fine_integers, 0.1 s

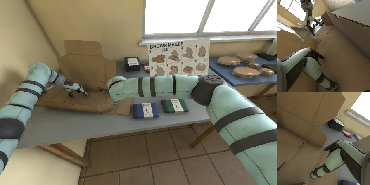R 600 88 35, 5 30 -95, 96 -28 -4, 52, tips 14 -4 105, 13 85 105, 5 36 62. L 649 329 12, 9 -2 -100, -10 99 -3, 56, tips 11 9 102, 13 -82 106, 5 -37 62. Base. Head -3 30. Camera 216 -5 454, 71 -4 -70, -5 -100 1
59962,8849,3534,-23355,-17339,-3283,5172,1365,-360,10497,1256,8522,10508,476,3621,6230,64906,32875,1246,-1566,30515,-321,5591,1108,916,10194,1307,-8178,10570,475,-3692,6236,0,0,0,-515,5195

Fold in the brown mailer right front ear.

62689,8445,3323,-21947,-18398,-3161,5807,1284,-899,10413,1252,8725,10458,474,3621,6241,65011,32928,-533,-1743,30624,-157,4118,1651,610,10263,1250,-7475,10694,478,-3614,6325,-2,6,2,-545,5197
